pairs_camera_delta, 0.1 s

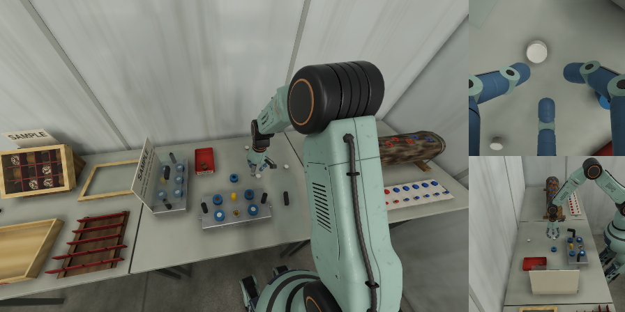R 101 65 793, -1 66 75, -99 9 -9, 37, tips 0 -27 147, 23 13 147, -23 13 146. Base. Camera 1519, 0 -66 -75

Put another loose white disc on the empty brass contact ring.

position x=+14 y=+3 z=-3 rotation rx=-0.2 ry=+0.3 rz=-0.2 grip=+1 thumb thumb_x=+0 thumb_y=+0 thumb_z=+0 index index_x=+0 index_y=+0 index_z=+0 middle middle_x=+0 middle_y=+0 middle_z=+0 | base forward=+0 left=+0 turn_left=+0.0
